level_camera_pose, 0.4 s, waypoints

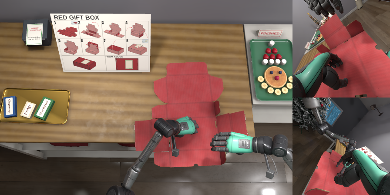R 301 1154 163, -38 92 6, -92 -38 10, 49, tips 15 16 124, 21 79 126, 4 79 125, -12 80 122, -28 82 109. L 179 1287 252, 0 100 1, -96 1 -27, 50, tips 14 -16 124, 21 -80 125, 4 -81 125, -13 -83 121, -27 -85 109. Base. Camera 2164, 0 95 31, 100 0 0
R575789291462592506408462510049t500500500i500500500m500500500r500500500l500500500 L545822313500600501404501473050t500500500i500500500m500500500r500500500l500500500 B500500500

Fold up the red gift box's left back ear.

R573791283476597506405475518050t500499500i500499500 L544825313501600501404501474053t501502501i500499500r501500500
